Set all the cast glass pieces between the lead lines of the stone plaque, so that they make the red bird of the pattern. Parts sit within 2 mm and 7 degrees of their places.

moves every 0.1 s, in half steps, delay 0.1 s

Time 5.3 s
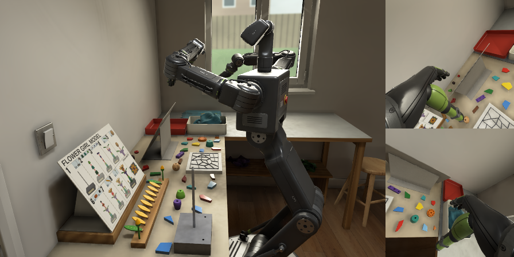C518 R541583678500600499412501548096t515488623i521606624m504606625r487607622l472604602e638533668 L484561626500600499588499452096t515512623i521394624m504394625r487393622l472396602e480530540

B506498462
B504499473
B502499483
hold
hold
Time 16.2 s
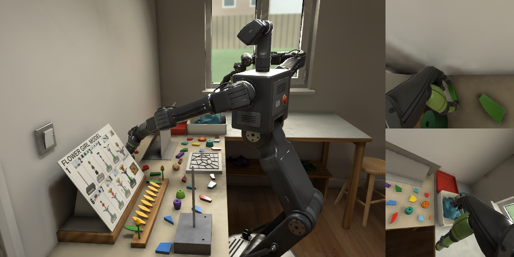C518 R554583683500600499418501557096t515488623i521606624m504606625r487607622l472604602e651533662 L403665576501600500586499551031t515486624i515424625m506456574r490460566l478461559e468584534

Li501506500m500500497r500500497
Lm500500497r500500497l500500498
Lm500500497r500499498l500499498
L501496497
L501486497e494486497
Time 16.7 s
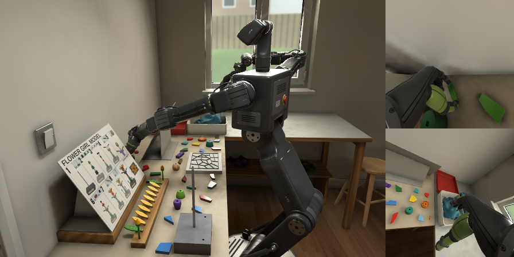C518 R554583683500600499418501557096t515488623i521606624m504606625r487607622l472604602e651533662 L403665576501600500586499551030t515485624i515424626m506456568r490460561l479460555e468584534

L501474497m500500499r500499499
L501456497
L502440499
L501432497
L502432496
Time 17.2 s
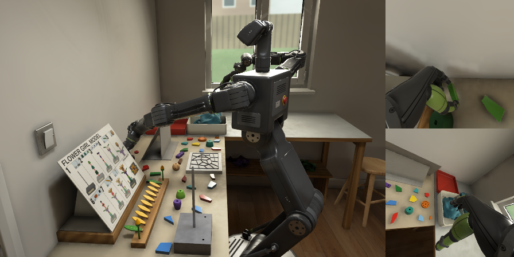C518 R554583683500600499418501557096t515488623i521606624m504606625r487607622l472604602e651534662 L403657576500600500586500551030t515485624i515424626m506456567r490459560l479460554e465578530

L503432498502500499500
L505432497e489460481
L520440491500508500500
L540448486500520500500
L569468479500534500500
